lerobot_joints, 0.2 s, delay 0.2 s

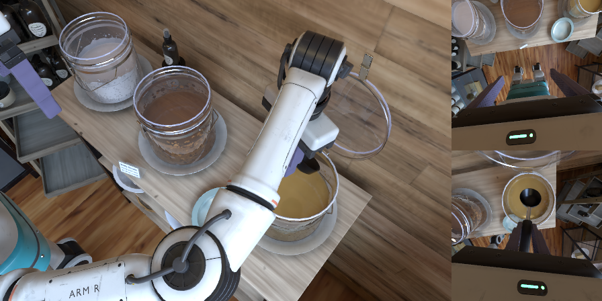R joints 110 44 -98 57 -79 107 -149, 540 -387 283, -9 2 -100, -29 -96 1, 26. L joints 139 7 -87 83 -42 103 -97, 304 -24 449, 0 0 -100, 0 -100 0, 128. Torso joints 390. Camera 241 -536 886, 36 36 -86, 66 -75 -4
{"right_j1.pos": 109.9, "right_j2.pos": 43.6, "right_j3.pos": -97.9, "right_j4.pos": 56.9, "right_j5.pos": -78.6, "right_j6.pos": 107.5, "right_j7.pos": -148.9, "right_grip.pos": 20, "left_j1.pos": 138.9, "left_j2.pos": 7.4, "left_j3.pos": -87.1, "left_j4.pos": 82.9, "left_j5.pos": -41.9, "left_j6.pos": 102.7, "left_j7.pos": -97.4, "left_grip.pos": 100, "t1.pos": 390.3}

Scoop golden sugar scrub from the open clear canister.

{"right_j1.pos": 103.3, "right_j2.pos": 39.6, "right_j3.pos": -101.5, "right_j4.pos": 47.8, "right_j5.pos": -75.6, "right_j6.pos": 104.7, "right_j7.pos": -154.5, "right_grip.pos": 0, "left_j1.pos": 138.9, "left_j2.pos": 7.3, "left_j3.pos": -87.1, "left_j4.pos": 82.8, "left_j5.pos": -41.9, "left_j6.pos": 102.8, "left_j7.pos": -97.5, "left_grip.pos": 100, "t1.pos": 389.6}
